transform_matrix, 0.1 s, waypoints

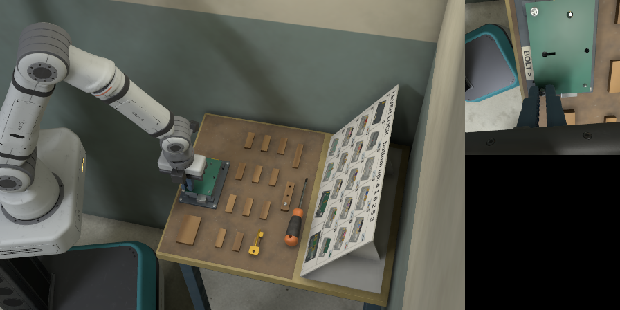R 460 4 56, -1 0 -100, 95 -31 -1, 8. Base. Camera 645 -918 1544, -4 56 -83, 100 -6 -8
matrix: 0.312 0.950 -0.007 0.460 0.950 -0.312 0.000 0.004 -0.002 -0.006 -1.000 0.056; gripper: 0.008
base: 0.000 0.000 0.000

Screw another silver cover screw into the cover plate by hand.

matrix: 0.318 0.948 -0.002 0.460 0.948 -0.318 -0.003 0.004 -0.004 -0.001 -1.000 0.054; gripper: 0.000
base: 0.001 0.000 0.000
